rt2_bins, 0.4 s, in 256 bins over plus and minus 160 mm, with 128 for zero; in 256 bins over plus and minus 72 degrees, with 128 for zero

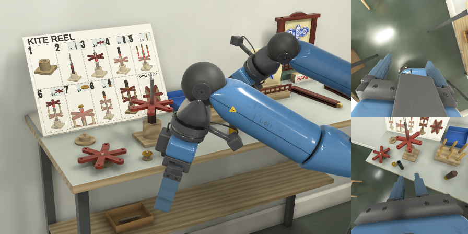R 446 -249 179, 63 -34 -70, -48 -88 0, 28. L 559 173 156, 26 -4 -96, -14 -99 1, 94. Base. Camera 526 1033 675, 2 -92 -40, -100 -3 1

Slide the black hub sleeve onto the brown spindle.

0 128 128 128 128 128 128 179 128 128 128 128 128 128 0 129 127 128
